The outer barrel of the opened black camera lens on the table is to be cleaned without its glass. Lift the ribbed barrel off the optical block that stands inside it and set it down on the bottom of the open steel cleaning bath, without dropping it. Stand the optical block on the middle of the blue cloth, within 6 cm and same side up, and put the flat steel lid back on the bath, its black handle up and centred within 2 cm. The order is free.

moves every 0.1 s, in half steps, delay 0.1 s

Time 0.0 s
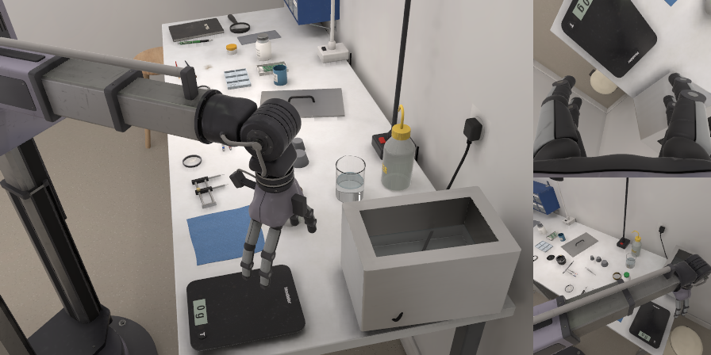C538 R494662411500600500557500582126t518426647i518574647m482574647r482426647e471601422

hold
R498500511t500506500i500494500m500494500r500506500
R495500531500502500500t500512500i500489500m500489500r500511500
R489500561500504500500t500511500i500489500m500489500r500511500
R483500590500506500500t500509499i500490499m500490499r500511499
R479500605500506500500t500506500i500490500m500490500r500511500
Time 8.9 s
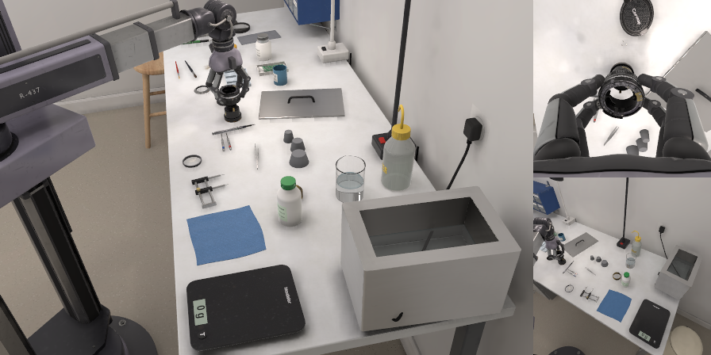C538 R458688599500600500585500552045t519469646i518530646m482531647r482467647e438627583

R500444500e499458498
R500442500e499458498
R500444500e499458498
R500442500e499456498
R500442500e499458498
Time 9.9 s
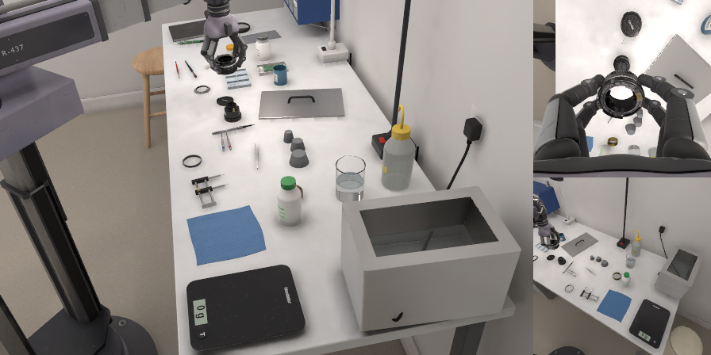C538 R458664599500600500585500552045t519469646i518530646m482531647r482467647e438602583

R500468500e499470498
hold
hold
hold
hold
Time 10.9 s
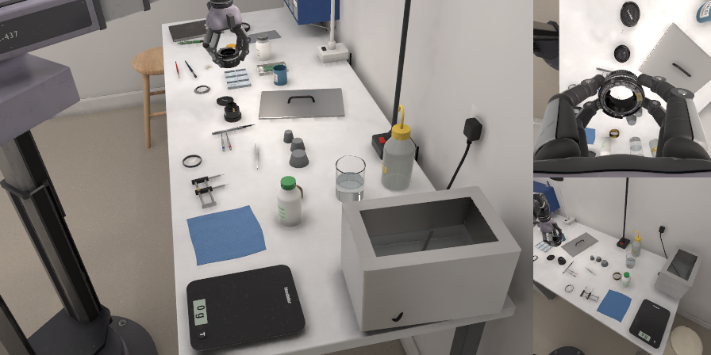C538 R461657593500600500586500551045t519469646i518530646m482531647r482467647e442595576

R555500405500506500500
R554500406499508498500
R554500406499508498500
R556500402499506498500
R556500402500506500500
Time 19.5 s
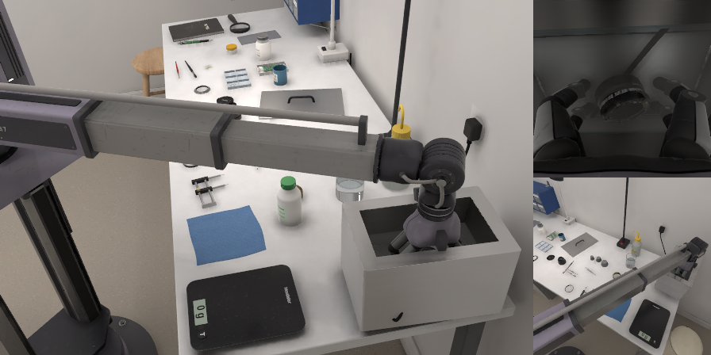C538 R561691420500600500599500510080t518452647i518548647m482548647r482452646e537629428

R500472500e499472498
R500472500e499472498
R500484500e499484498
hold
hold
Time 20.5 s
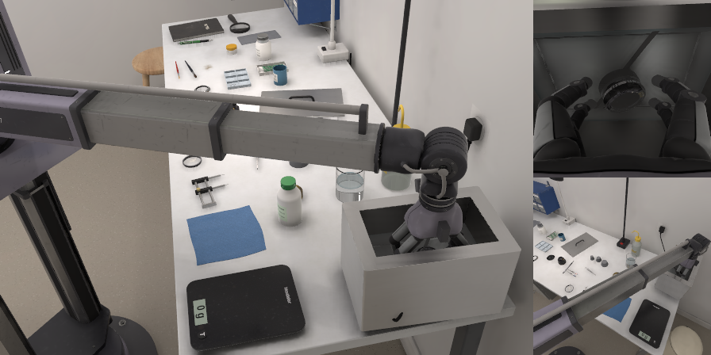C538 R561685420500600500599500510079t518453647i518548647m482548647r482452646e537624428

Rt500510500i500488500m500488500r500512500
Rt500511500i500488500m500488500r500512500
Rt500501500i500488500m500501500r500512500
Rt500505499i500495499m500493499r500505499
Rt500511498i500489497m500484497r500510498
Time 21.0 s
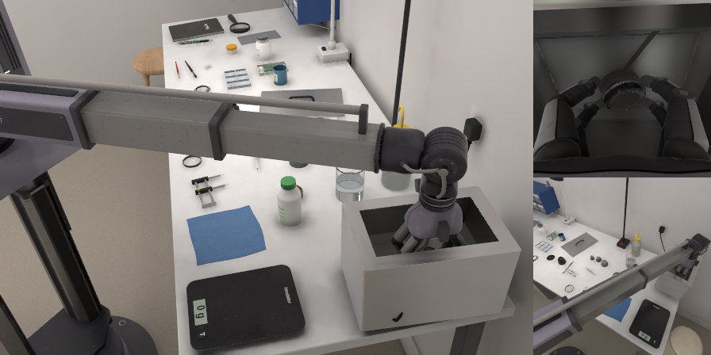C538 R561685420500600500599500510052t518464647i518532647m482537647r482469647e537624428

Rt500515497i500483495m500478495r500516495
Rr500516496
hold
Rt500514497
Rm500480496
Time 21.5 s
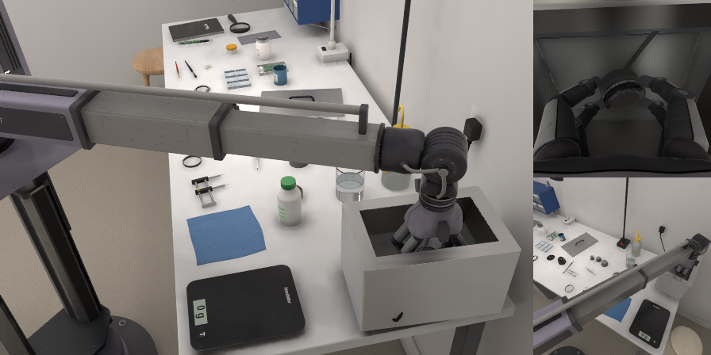C538 R561685420500600500599500510049t518465647i518530646m482535646r482470646e537624428

hold
hold
R504500499500498497500
R510500500501498494500
R516500501500500490500
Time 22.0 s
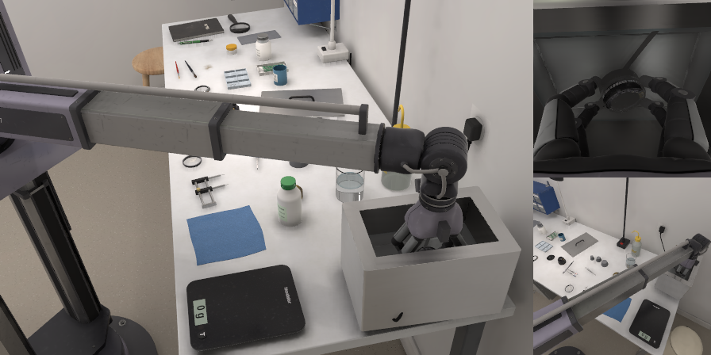C538 R561685420501600500599499511049t519465647i518530646m482535646r482470646e537624428

R523498501502502486500
R524498500502500486500
R524498500501500484500
R526496502501500484500
R523494501501500487500
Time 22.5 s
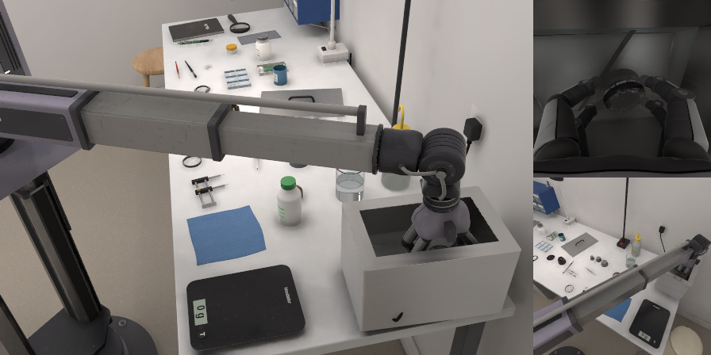C538 R567685421511599501599489511049t519465647i518530646m482535646r482470646e536624427

R517496500500500490500
R510498500500500493500
R504498499
R502498499502500499500
hold
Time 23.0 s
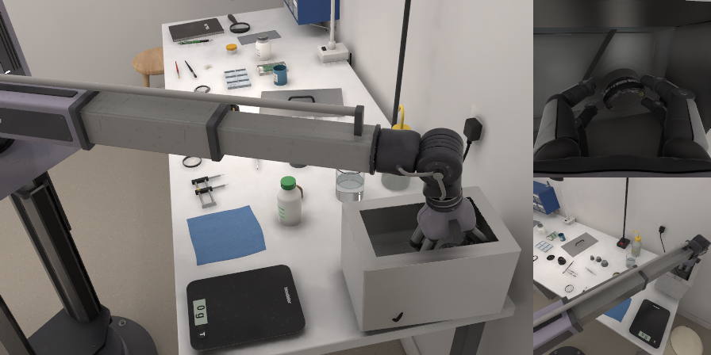C538 R572684421521598502597479511049t519465647i518530646m482535646r482470646e535624427

hold
hold
R500506500
R500512500
R500512500
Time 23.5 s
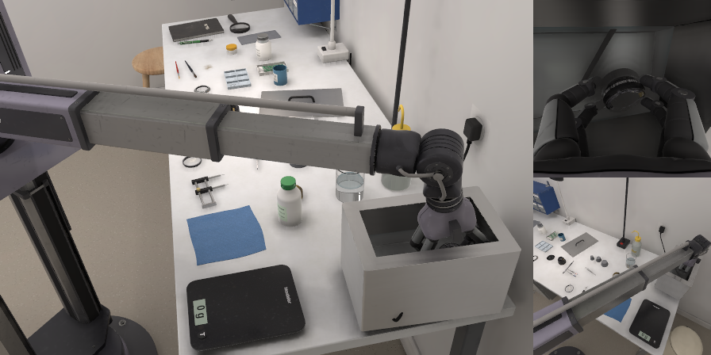C538 R572684421521598503597479510049t519465647i518530646m482535646r482470646e535624427

hold
hold
hold
hold
Rt500509498i500490498m500486498r500510498
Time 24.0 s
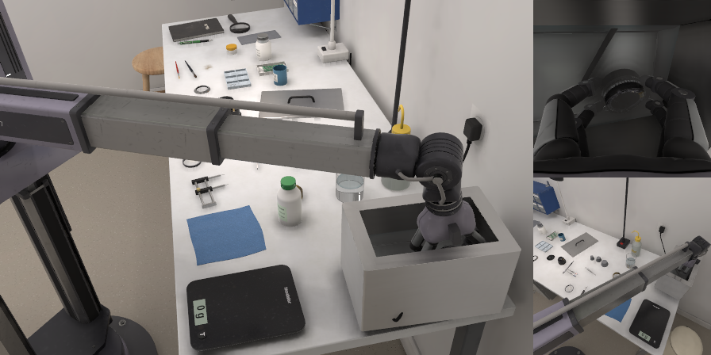C538 R572686421521598503597479510049t519465647i518530646m482535646r482470646e535626427

Rt500499500i500503500m500498500r500497500
Rt500492500i500512500m500508500r500487500
Rt500491500i500514500m500509500r500486500
Rt500492500i500512500m500510500r500488500
Ri500506500m500505500r500495500
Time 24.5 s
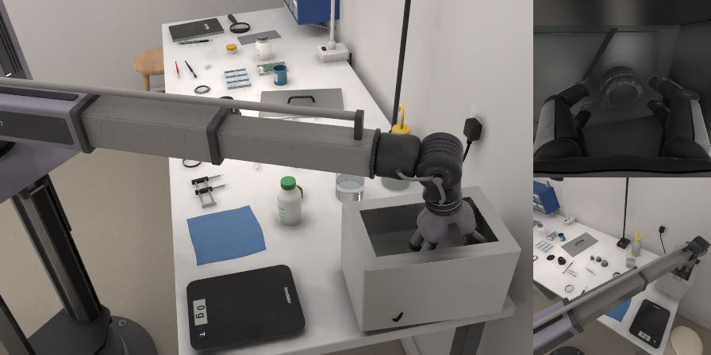C538 R572686421521598503597479510064t519459647i518539646m482540647r482460646e535626427

hold
Rt500495500
Rt499494500i500504500m500503500
Rm500504500
Rt500493500
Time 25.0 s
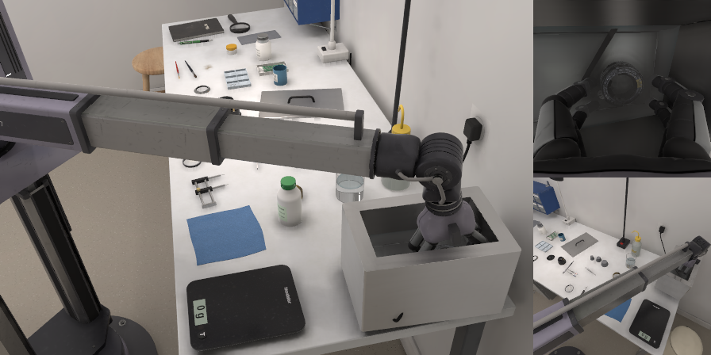C538 R572686421521598503597479510068t519459647i518542646m482543647r482455646e535626427

Rt500492500i500505500
Rm500504500
Rt500491500i500505500
Ri500505500
Rt500490500i500506500m500504499
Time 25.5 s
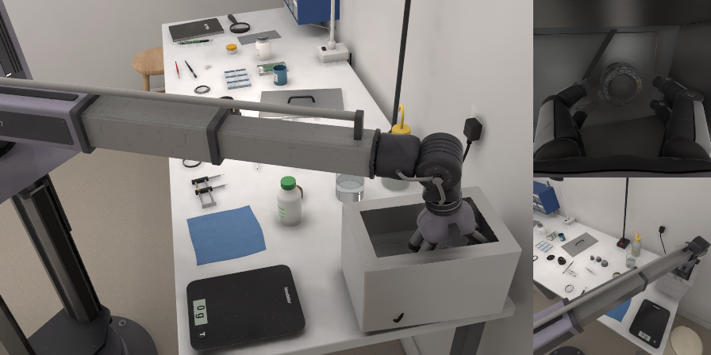C538 R572686421521598503597479510069t518458647i518543647m482544647r482455646e535626427

hold
Rt500490500
Rt500489499
Rm500505499
Rt500488499i500506499m500505500
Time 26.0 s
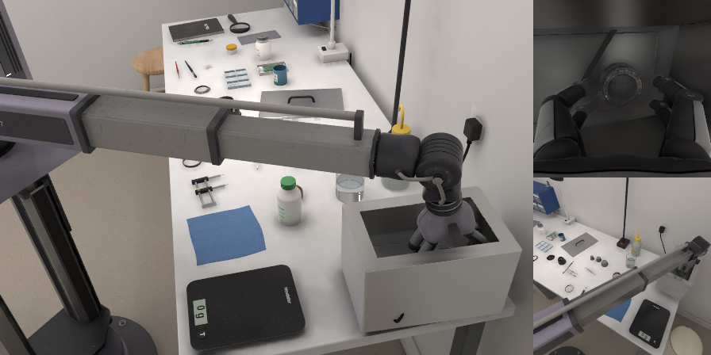C538 R572686421521598503597479510069t518458647i518543647m482544646r482455646e535626427

hold
Rt500488500i500507499
hold
Rt500487500m500505500
Ri500508500m500506500
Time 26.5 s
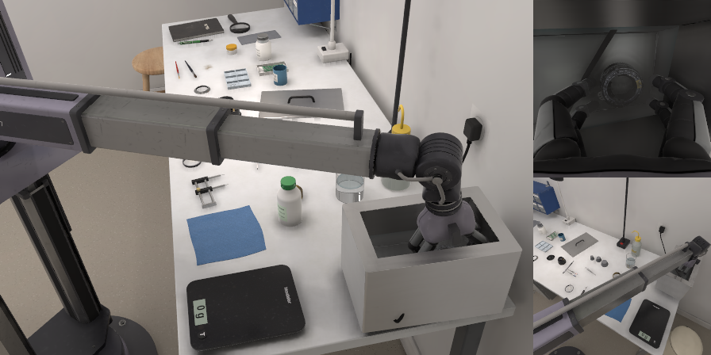C538 R572686421521598503597479510070t518457646i518543647m482544647r482455646e535626427

Rt500487500
Rt500486500
Ri500508499
hold
hold
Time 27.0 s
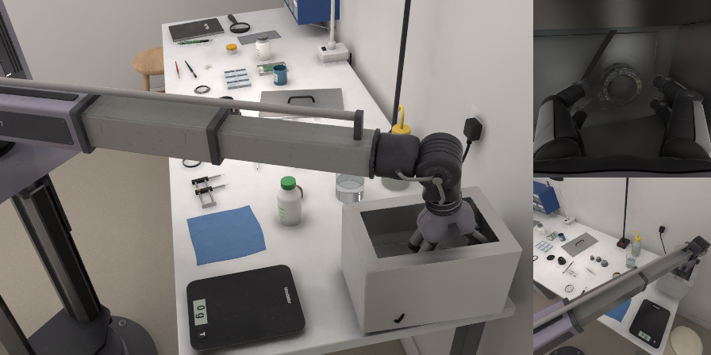C538 R572686421521598503597479510071t518457647i518544647m482545647r482455646e535626427

Rt500485499
Rm500505499
Ri500509499
Rt500484499
hold
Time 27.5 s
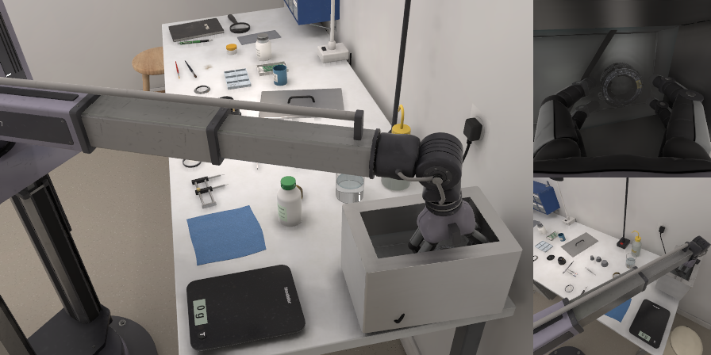C538 R572686421521598503597479510070t518457647i518543647m482544647r482455646e535626427

Rt500484498
hold
Ri500510498
hold
hold
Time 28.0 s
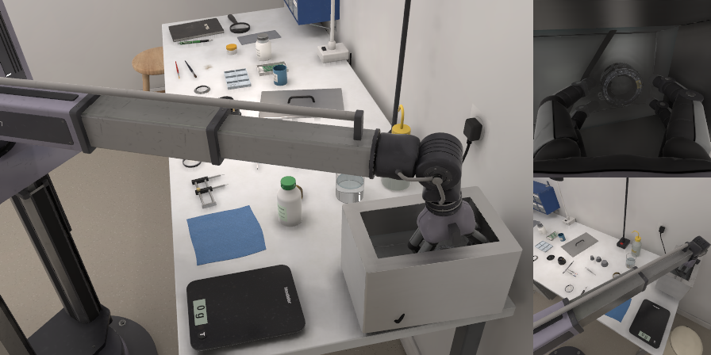C538 R572686421521598503597479510071t518457646i518543647m482544647r482455646e535626427

hold
Ri500511499m500506500
hold
hold
Rt501484499i500512499
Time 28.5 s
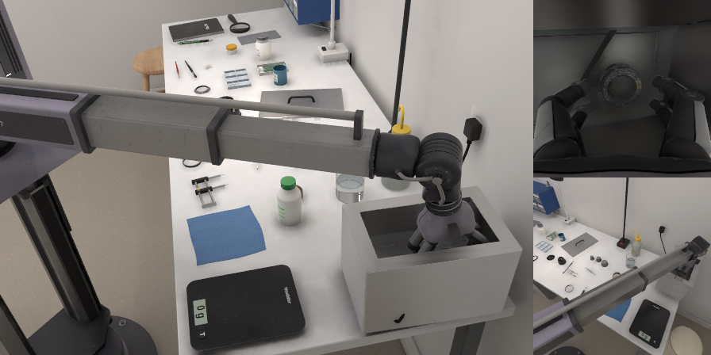C538 R572686421521598503597479510070t518457646i518543646m482544647r482455646e535626427

hold
hold
Ri500512499
Rt500484500
hold
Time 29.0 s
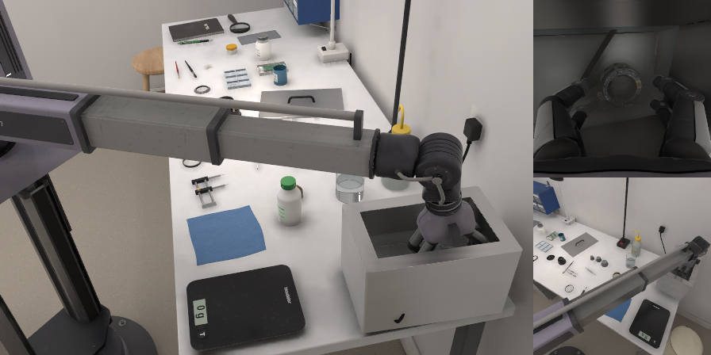C538 R572686421521598502597479510071t519457646i518544647m482545647r482455646e535626427

Rm500505499
hold
hold
Rt499484499
hold
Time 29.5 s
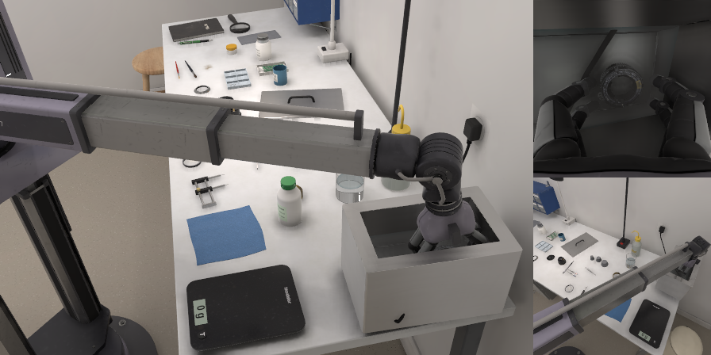C538 R572686421521598503597479510071t519457647i518544647m482545647r482455646e535626427

Ri500512499
hold
hold
R500492500e501492502
R500478500e501478502
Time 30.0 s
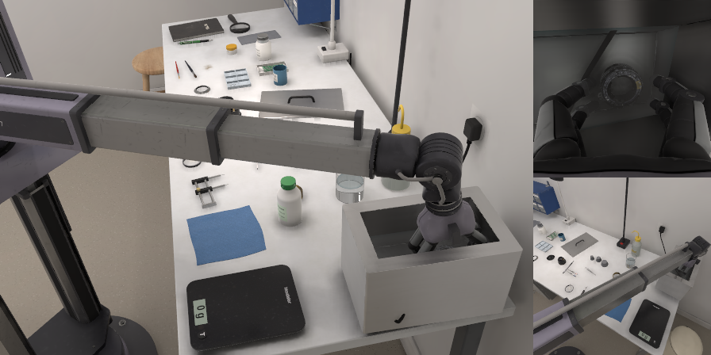C538 R572686421521598503597479510071t518457647i518544647m482545646r482455646e535626427

R498462501e501464502
R500450503t501491499m500504500e501458502
R503444500t501509500i500507499m500499500e498456501
R504444499t500513500i500505499m500496500e500456500
R503444500i500504499e503456500
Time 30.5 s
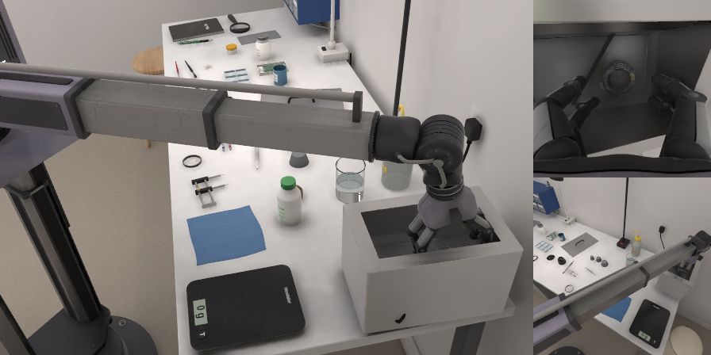C538 R571676421522598503597478510089t518445646i518549647m482549646r482455646e534616427

R503446500t500505500i500503499e503456500
R503446500t500502501i500500499e503458500
R502446499i500494500e501458502
R500446500i500493500e501456502
R500456500i500494501e504458502
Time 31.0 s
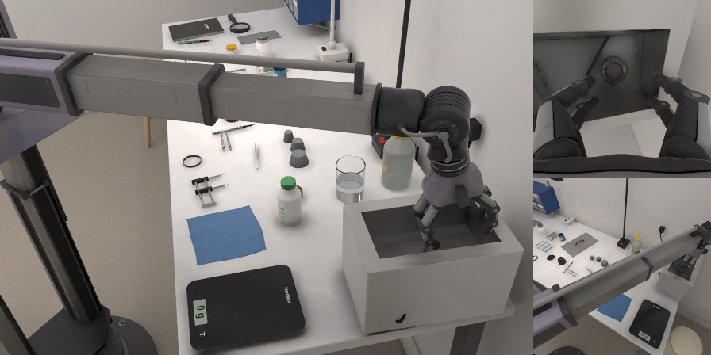C538 R572664421522598503597478510079t518455647i518550646m482545646r482455646e535604427

R500470500e504468502
hold
R500500500
hold
hold
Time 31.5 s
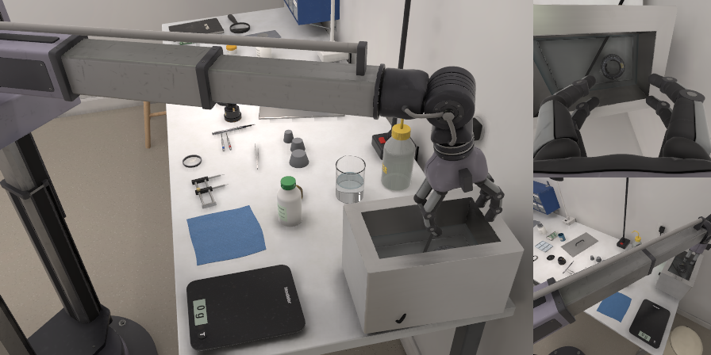C538 R572657421521598503597479510073t518456647i518545646m482545646r482455646e535597427

hold
hold
hold
hold
hold
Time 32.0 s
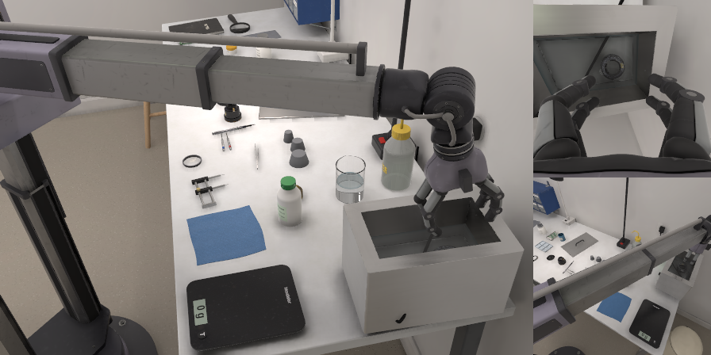C538 R572657421521598503597479510073t518456647i518545647m482545646r482455646e535597427

hold
hold
R490500517498498501500t500504499i500495500m500494500r500505500
R477500536498496504500
R461502562499494506500t500505500i500495500r500505500
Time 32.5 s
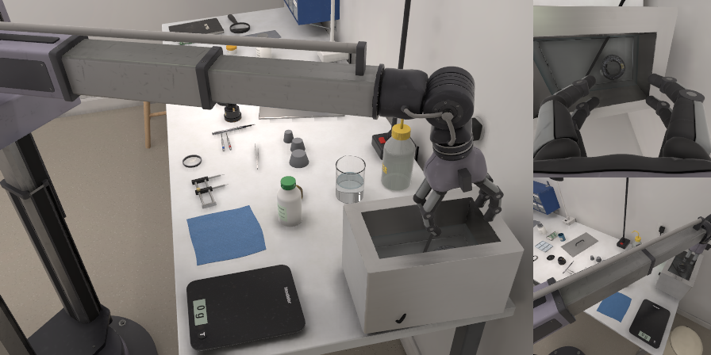C538 R572657421521598502597479511073t518456647i518545647m482545646r482456646e535597428

R450502582497492507500t500501500i500499500m500499500r500501500
R442502592497492507500t500505500i500493500m500493500r500507500
R442502592499492508500t500502500i500498500m500498500r500502500
R443504589499492508500t500503500i500495500m500496500r500505500
R446504590499492508500t500501500i500501500m500500501r500499500
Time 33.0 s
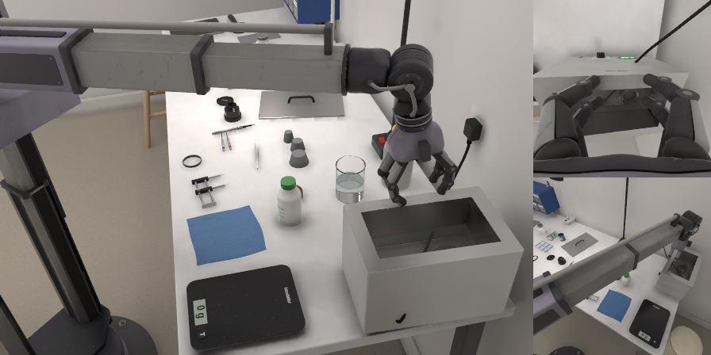C538 R557658444514599501597486518058t518463646i518537647m482537646r482463646e524597448

R444502594499490508500
R444500591499490508500i500501500m500501500r500499500
R443500589500492507500
R442502592500492507500
R442502592499492508500
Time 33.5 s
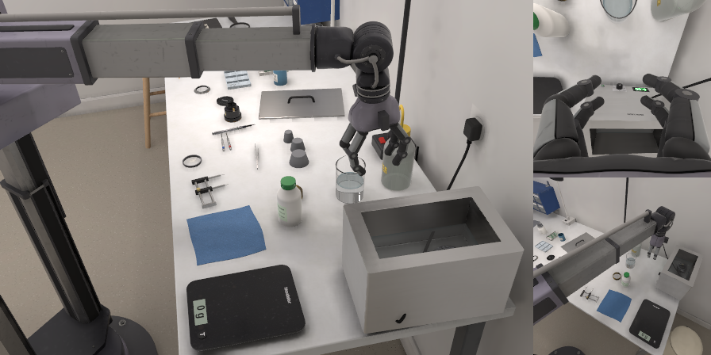C538 R543658466508600501596493526057t518463646i518537647m482537647r482463646e512597471

R444500591499492508500
R444500591500490507500
R442500592501490504500
R442500592500492503500
R442500592501492502500
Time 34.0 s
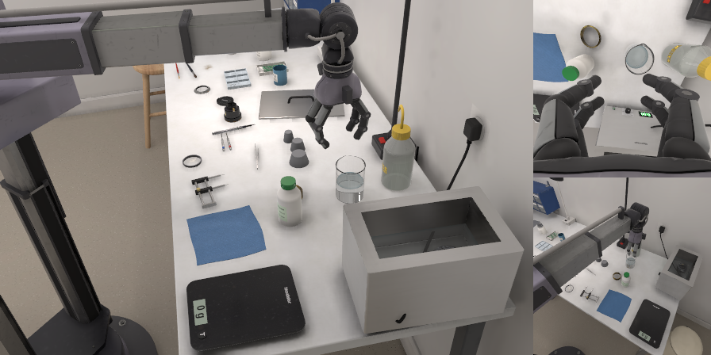C538 R527659491501600500594499534057t518463646i518537647m482537646r482463646e500597494

R443500589501492502500
R441500593501490502500
R441500593500490500500
R442500592502492499500
R444500591503492500500
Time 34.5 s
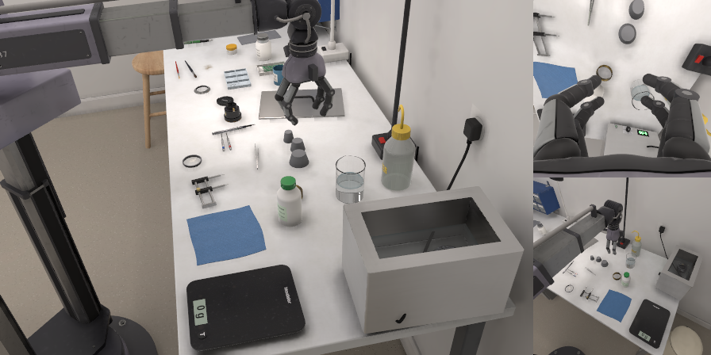C538 R510659517500600499591500542057t518463646i518537647m482537646r482463646e484597516

R442500592501490502500
R442500592500490500500
R441500590500492500500
R441500593501492502500
R441500593501492502500
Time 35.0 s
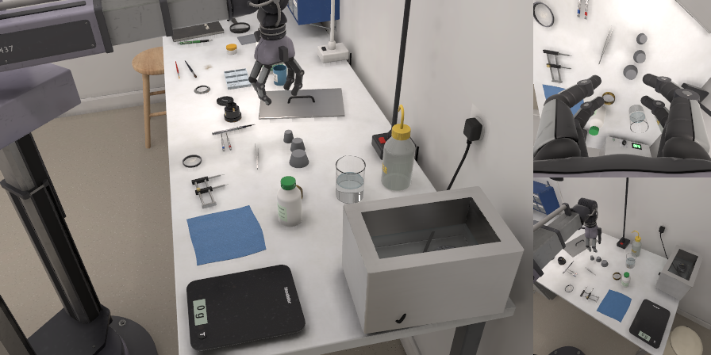C538 R493659544500600499587500550057t518463646i518537647m482537646r482463646e469597537

R444500591502492499500
R443500589502490499500
R443500589501490502500
R442500592501492502500
R442500592500492500500
